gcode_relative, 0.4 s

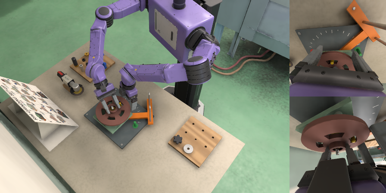R 561 161 941, 1 65 -76, -100 -1 -2, 48. L 471 155 924, 14 0 -99, -1 100 0, 94. Base. Camera 735 807 1965, -28 -50 -82, -84 54 -4

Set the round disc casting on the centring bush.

T1 G91 G1 X8.2 Y0.0 Z-0.5 A0.0 B-0.1 C0.4 S59.2
T2 G91 G1 X-11.0 Y-0.3 Z-0.1
